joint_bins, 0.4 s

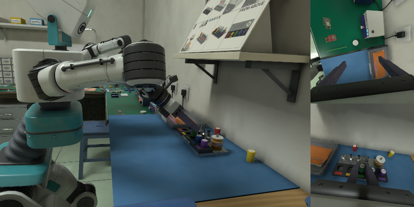R joints 109 51 -115 128 -139 74 96, 547 -228 69, 76 -11 -64, -14 -99 0, 24. L joints 121 56 -96 116 97 -87 -37, 465 222 169, 37 -5 -93, 92 -13 37, 128. Torso joints 209. Base. Camera 111 -880 326, 37 91 -21, 93 -37 4

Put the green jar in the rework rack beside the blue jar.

123 127 127 127 122 127 131 36 128 128 128 128 128 128 128 255 128 128 128 128
